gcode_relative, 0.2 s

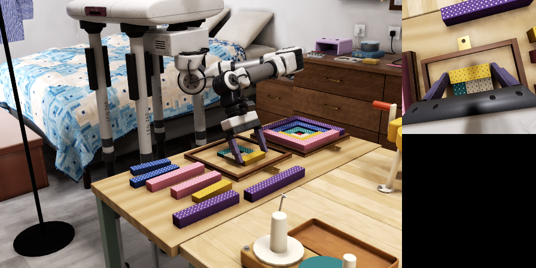R 650 -188 890, 46 -5 -89, -11 -99 0, 97. Camera 1337 -1129 1391, -64 68 -35, 74 68 -4

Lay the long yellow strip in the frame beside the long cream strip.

G91 G1 X0.0 Y0.1 Z8.7 A0.0 B0.0 C0.0 S103.5
